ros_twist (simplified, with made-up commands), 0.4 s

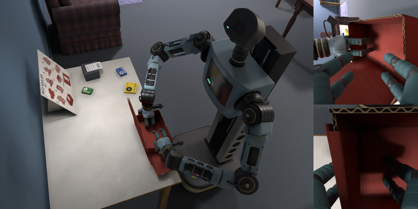R 404 -135 654, 0 1 -100, -2 100 1, 58, tips 19 -38 131, 19 37 130, -19 37 131, -19 -38 131. L 401 29 744, 0 -87 -49, 1 49 -87, 48, tips 18 36 131, 19 -28 132, -19 -28 132, -19 36 131. Base. Camera 679 623 1839, -25 -57 -79, -94 33 5

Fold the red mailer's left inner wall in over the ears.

right_twist: {linear: {x: 0.000, y: 0.000, z: 0.000}, angular: {x: 0.00, y: 0.00, z: 0.00}}
right_gripper: {position: 0.060}
right_thumb: {thumb_x: 0.000, thumb_y: 0.000, thumb_z: 0.000}
right_index: {index_x: 0.000, index_y: 0.000, index_z: 0.000}
right_middle: {middle_x: 0.000, middle_y: 0.000, middle_z: 0.000}
right_ring: {ring_x: 0.000, ring_y: 0.000, ring_z: 0.000}
left_twist: {linear: {x: -0.005, y: 0.227, z: -0.007}, angular: {x: 0.43, y: 0.00, z: 0.04}}
left_gripper: {position: 0.048}
left_thumb: {thumb_x: 0.003, thumb_y: -0.022, thumb_z: 0.003}
left_index: {index_x: 0.000, index_y: 0.022, index_z: -0.005}
left_middle: {middle_x: 0.000, middle_y: 0.022, middle_z: -0.005}
left_ring: {ring_x: 0.000, ring_y: -0.035, ring_z: 0.003}
cmd_vel: {linear: {x: 0.000, y: 0.000}, angular: {z: 0.000}}
